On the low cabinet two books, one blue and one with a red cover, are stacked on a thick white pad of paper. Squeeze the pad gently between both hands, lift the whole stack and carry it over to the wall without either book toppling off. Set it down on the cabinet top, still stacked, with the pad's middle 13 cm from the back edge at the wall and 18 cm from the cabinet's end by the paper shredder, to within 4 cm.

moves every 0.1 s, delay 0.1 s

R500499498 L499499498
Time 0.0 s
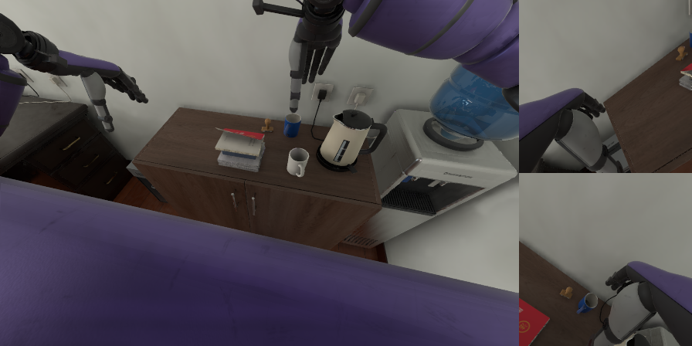C553 R533581405500600500522500598168t526481716i537682718m507683719r478684713l451681680e634535322 L364602404499600500479500402168t526519716i537318718m507317719r478316713l451319680e304597285

R499496498e496514503 L500496498
R499488499e490523506 L500489498e498480505
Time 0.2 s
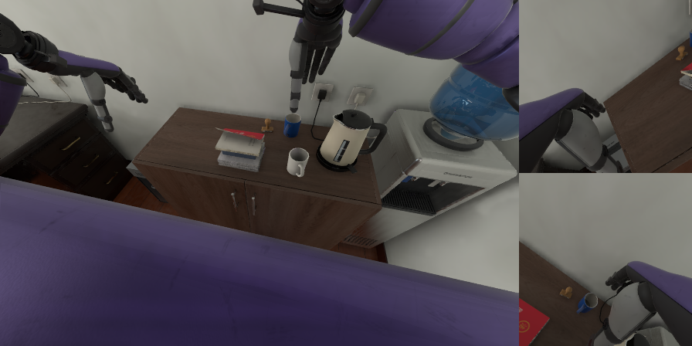C553 R533581405500600500522500598168t526482716i537682718m507683719r478684713l451681680e634537322 L364602404499600500479500402168t526519716i537318718m507317719r478316713l451319680e304597286

R500480498e485524506 L500480498e496469503
R500473498e483519505 L500473498501500500500e495462504
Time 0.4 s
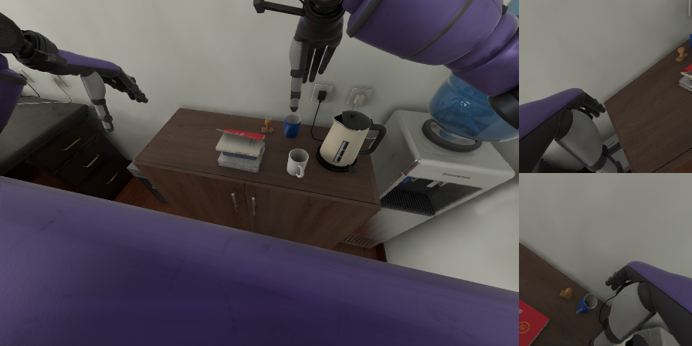C553 R533580405500600500521500598168t526481716i537682718m507683719r478684713l451681680e632544324 L365601405500600500479500402168t526518716i537318718m507317719r478316713l451319680e303595285

R499472498e480517505 L500471497e495462505
R499478499e481514504 L500476498e497467505
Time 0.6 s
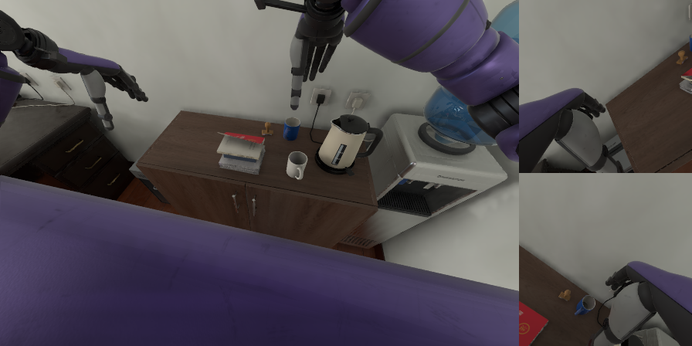C553 R533578406499600500521500598168t526481716i537682718m507683719r478684713l451681680e628551326 L365600406499600500479500402168t526519716i537318718m507317719r478316713l451319680e302592286

R499483499e483511502 L499481499e499471505
R499485499e483512501 L499484498e499472504
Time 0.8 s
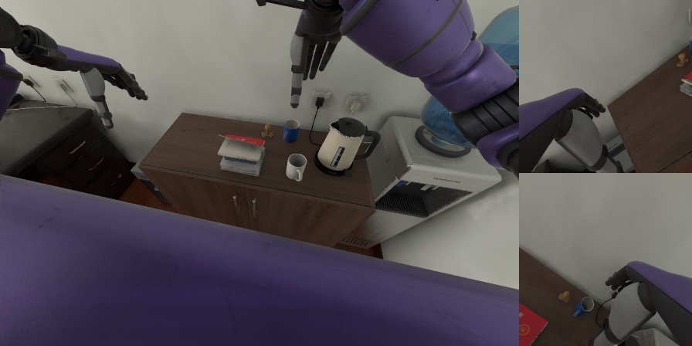C553 R534579407499600500521500598168t526481716i537682718m507683719r478684713l451681680e626557326 L365600406499600500479500402168t526519716i537318718m507317719r478316713l451319680e302591286

R499489499e482517500 L500488498e499475503
Re484520500
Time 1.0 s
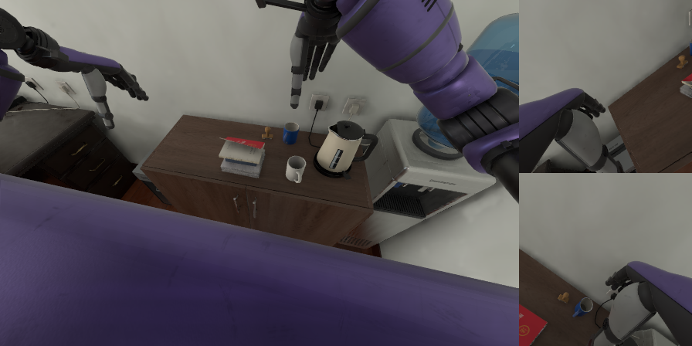C553 R534580408499600500521500598168t526481716i537682718m507683719r478684713l451681680e622564327 L365601407499600500479500402168t526519716i537318718m507317719r478316713l451319680e302591286

L500501498500500500500
L500501498
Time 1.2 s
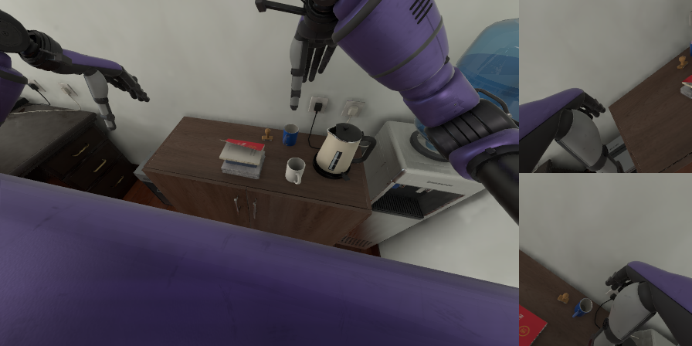C553 R534581408499600500521500598168t526481716i537682718m507683719r478684713l451681680e620568327 L365602407499600500479500402168t526519716i537318718m507317719r478316713l451319680e302592285

hold
hold
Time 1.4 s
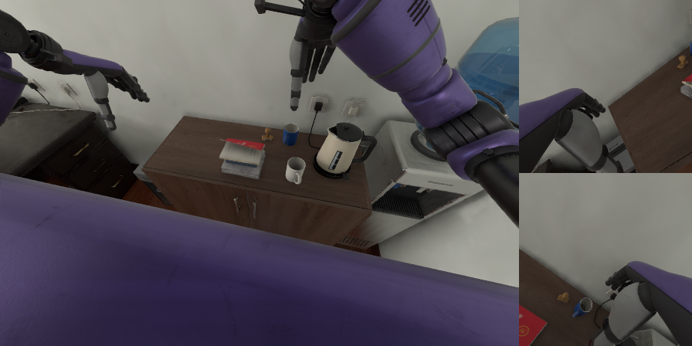C553 R534581408500600500522500598168t526481716i537682718m507683719r478684713l451681680e620567327 L365602407499600500479500402168t526519716i537318718m507317719r478316713l451319680e302591285

R500498498 Lt504498501i500497499
Lt547469504i501489496m500489499r500497499
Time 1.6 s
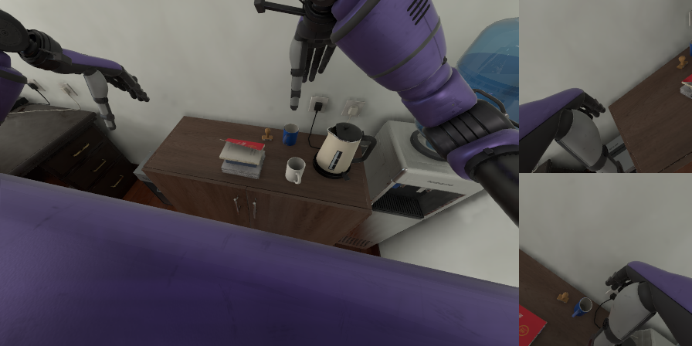C553 R534581408500600500522500598168t526481716i537682718m507683719r478684713l451681680e620567327 L365602407499600500479500402168t527518716i537317718m507317719r478316713l451319680e302591285

Lt594417486i505462480m500465494r498480493l497495497
Lt598369452i508442460m500435475r495455479l491486491
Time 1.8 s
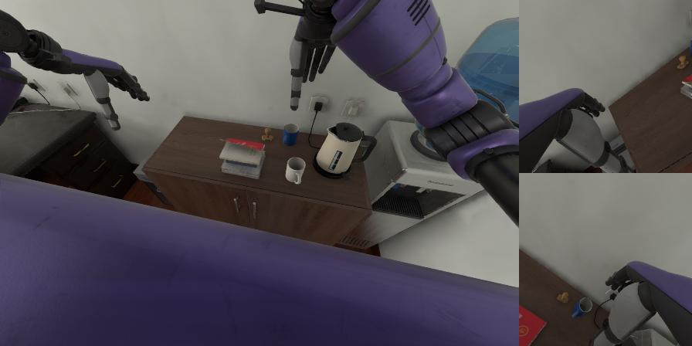C553 R534581408500600500522500598168t526481716i537682718m507683719r478684713l451681680e620567327 L365602407499600500479500402157t578487719i538304713m507302718r478310711l450318680e302592285

Lt541349421i508445457m501440471r493446470l484474479
Lt481381429i506466469m501455469r494464477l483471473
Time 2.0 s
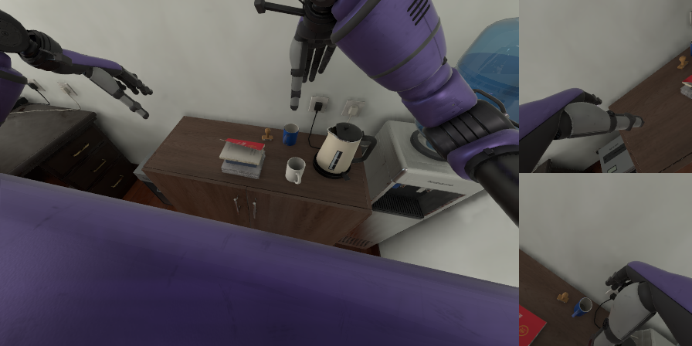C553 R534581408500600500522500598168t526481716i537682718m507683719r478684713l451681680e620567327 L365602407499600500480500402101t639387672i544265687m507254698r473272693l442305671e302592285

Lt463434460m501479482r497482485l489483483
Lt480478485i501493491m500489489r498487486l494491490
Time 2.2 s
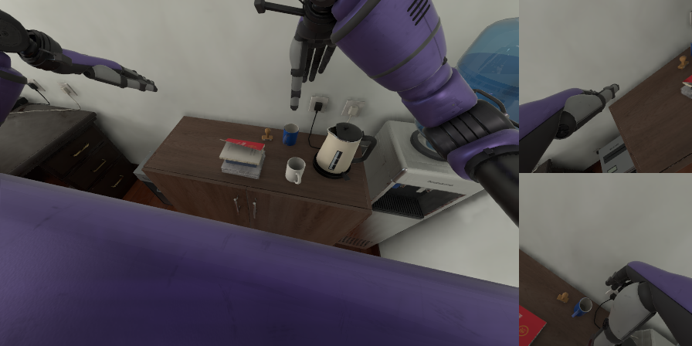C553 R534581408500600500522500598168t526481716i537682718m507683719r478684713l451681680e620567327 L365602407499600500480500402055t610326634i546256678m508235682r470257681l433291657e302591285

Lt487492497l498496495
Rt504502501i500503499 Ll499496495
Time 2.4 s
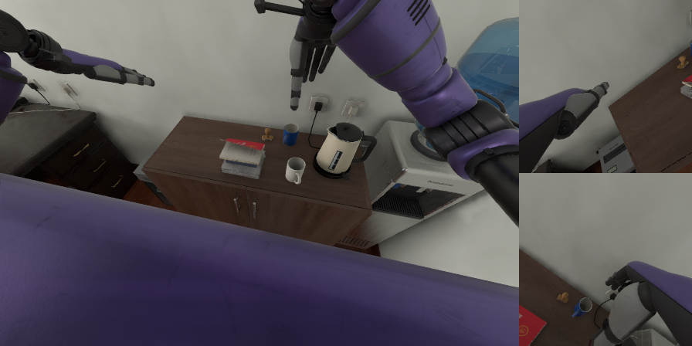C553 R534581408500600500522500598168t526481716i537682718m507683719r478684713l451681680e620567327 L365602407499600500479500402052t604321631i546255677m508232679r469248672l431288654e302591285

Rt548531504i501511496m500511499r500503499 Lt493497500i501494493l499496495
Rt594583486i505538480m500535494r498520493l497505497 Lt500500499
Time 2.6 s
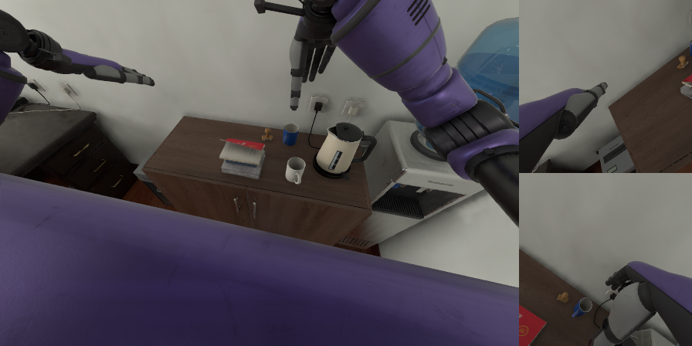C553 R534581408500600500522500598168t539488718i537686717m507686719r478684713l451681680e620567327 L365602407499600500479500402049t598319631i546254676m508231678r469247670l431287653e302591285

Rt598631452i508558460m500565475r495545479l491514491 Lt501500499l499496495
Rt541651422i508555457m501559471r493554470l484526479 Lt500500499i501494493l499497496
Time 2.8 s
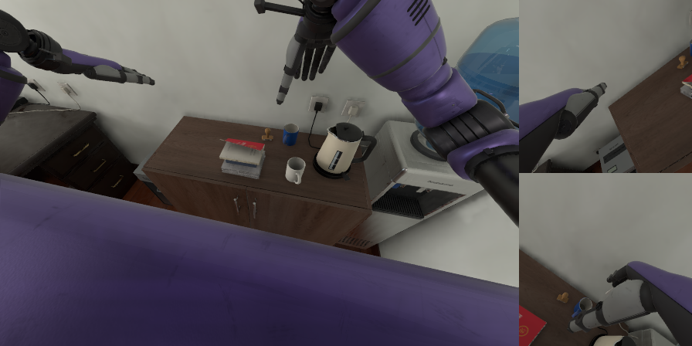C553 R534581408500600500522500598133t622560702i541716702m507722712r476706705l448685677e620567327 L365602407499600500479500402051t599319630i547252674m508231678r469247670l430285650e302591285

Rt481619430i506534469m501545469r494536477l483529473 Li500496494l499497495
Rt462565461m501521482r497518485l489517483 Ll499497496
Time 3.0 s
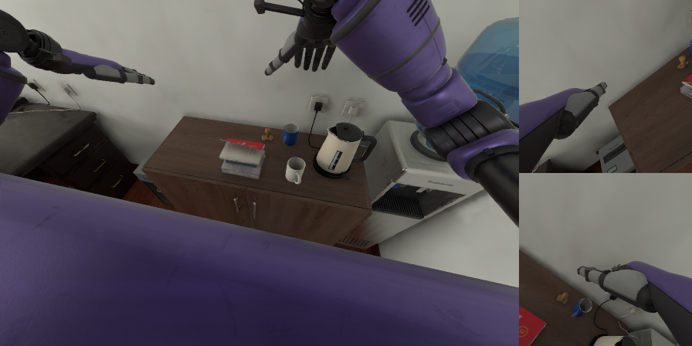C553 R534581408500600500522500598068t627656644i545743679m508757689r471740684l436703663e620567327 L365602407499600500479500402052t597318630i547249671m508231678r469247670l430285649e302591285

Rt471525486i501507491m500511490r498513486l494509490 Li500497495
Rt487508497m500504496l498504494 Li501496494l500497496
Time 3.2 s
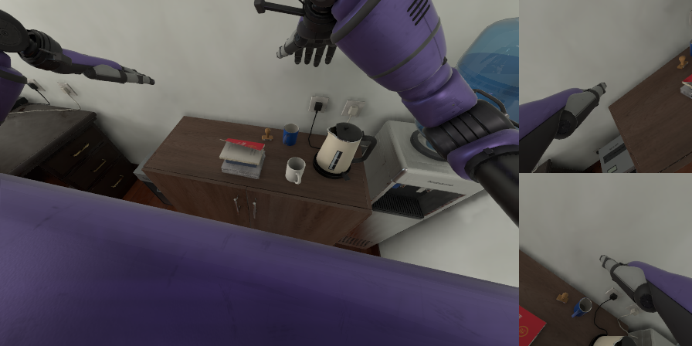C553 R534581408500600500522500598052t603678632i546745678m508767680r470747677l432710655e620567327 L365602407499600500479500402050t597318630i546252674m508231678r469247670l430283647e302591285

R498500498500501501500r499507493l499504495 L503500497499499499500i501495494l500499498
R494501496501502504500i501506493l499504495e502507498 L509502494498498496500l500501500
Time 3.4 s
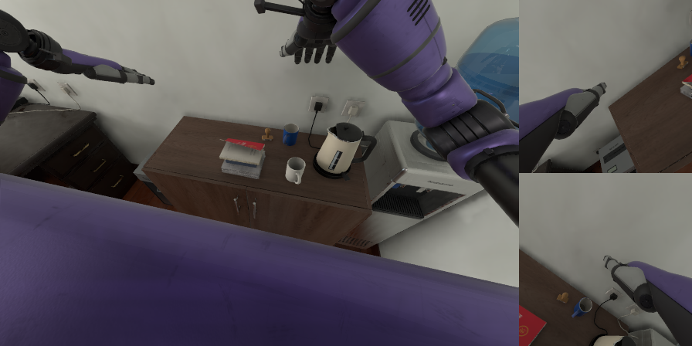C553 R534581408500600500522500597049t598681631i546745677m508769679r469753670l431711655e620568327 L366602407500600499480499402051t597318630i547251673m508231678r469247670l430282646e302591286

R489502494501504508500t501500500l499504495e505507497 L517504491496496493500i500497496l500503503
R485504493501506512500t502500499l499504495e509506496 L526506488494494491500i500496495
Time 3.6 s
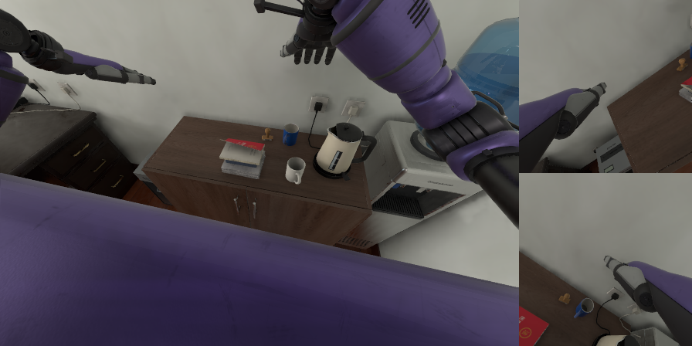C553 R531582407494600501525500597051t598681631i546748674m508769679r469754670l431713652e621569327 L369603405505600497483498402052t597318630i547249670m508231678r469247670l430283646e302593286

R482505493501508514500t499501499i501506493l499505493e509507496 L532507487493492489500
R481505493501509515500i500504494l499504495e510509495 L535507486493492488500i501497495
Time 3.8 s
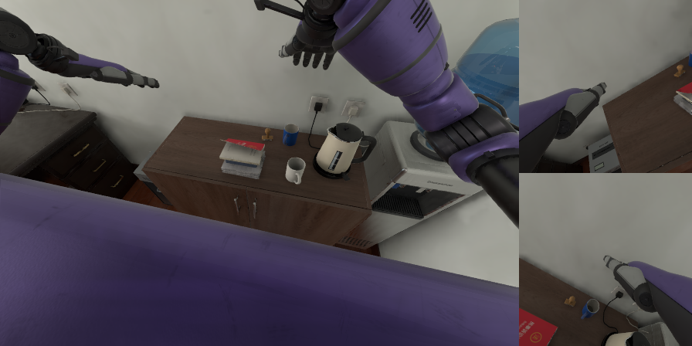C553 R527583406484599503531502595051t599681631i547749673m508769679r469754670l431714651e623570326 L376604403512599492489494401053t597318630i547247668m508231678r469247670l430285649e303593288

R480504492501509516500e512511494 L534507486492492487500i500499498
R480504492501508517500i500503495l499503496e512509494 L534507486492492486500i500501501
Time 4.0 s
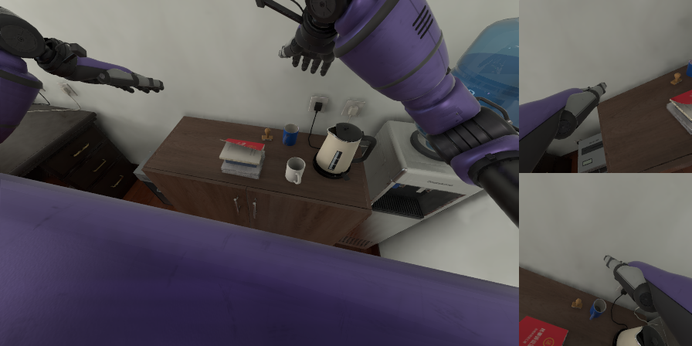C553 R521584405473596506537505593051t598682630i546749673m508769679r469754670l430715650e625571325 L385606400522597488495489401053t597318630i547247667m508231678r469247670l430285649e305596289

R481505493501509516500i501504494l499503495e512509494 L534506487492491486500i500502503
R482505493501509516500i501505494e511509494 L534507488492491486500
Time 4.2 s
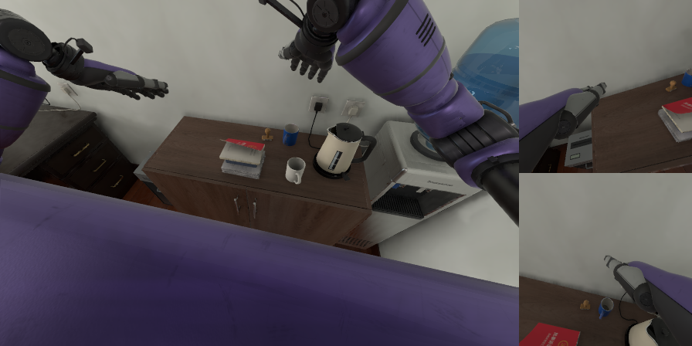C553 R517585404462592510543508590050t597682630i546749673m508769679r469754670l430715649e628572324 L393607397532593484500483401053t597318630i547247667m508231678r469247670l430285649e307600290

R482504493501509516500t502499500e511509494 L533506489492492487500i500502502
R483504493500509516500i500505494l500502497e511512493 L533505489493492487500
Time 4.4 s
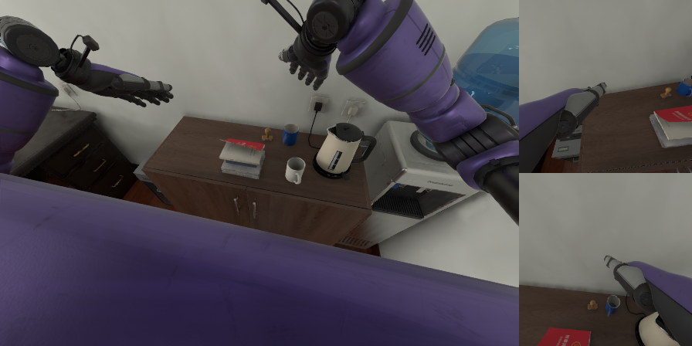C553 R512586403453587514548512587052t598682630i547751671m508769679r469754670l430714650e630573323 L401609395542589481505477403052t597318630i547249670m508231678r469247670l430285649e310604292

R484505493500509516500t501500500i500504495l500502497e504521493 L533504490493492487500
R486505493500509516500t498501500 L531505491492491487500
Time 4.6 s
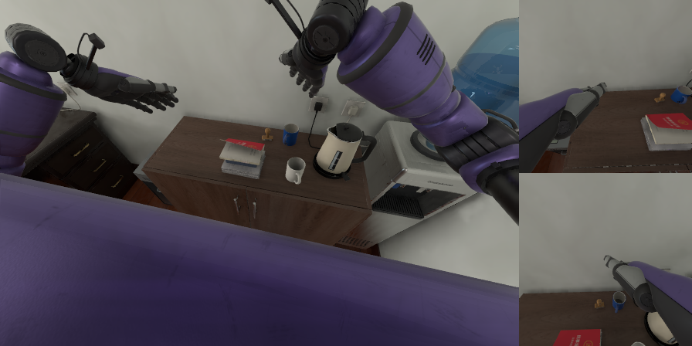C553 R508587402444581518553518583054t599681630i547753667m508769679r469754670l431713652e631577322 L409609393551583480510472405052t597318630i547249670m508231678r469247670l430285649e313609292

R486507492499509516500t498501500l499504494 L531506491492491486500
R487508492499509516500l499505494 L531505492493491486500
